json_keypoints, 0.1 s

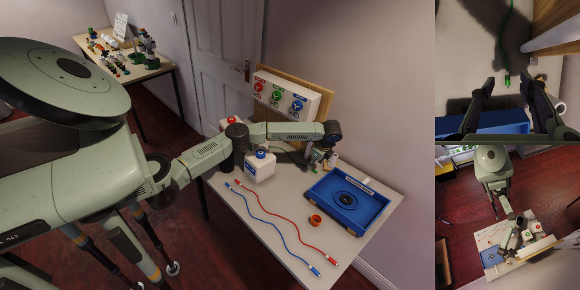R 929 -59 72, 14 19 -97, 97 18 17, 50. Base. Camera 241 -507 864, 29 68 -67, 89 -45 -7
{"arm": {"points": [912.5, -82.6, 188.5, 895.3, -65.4, 65.9, 963.0, -53.1, 78.0]}, "base": [0.0, 0.0, 0.000]}

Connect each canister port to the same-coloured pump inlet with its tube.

{"arm": {"points": [913.0, -75.2, 189.3, 903.2, -63.5, 66.7, 959.7, -52.7, 77.2]}}
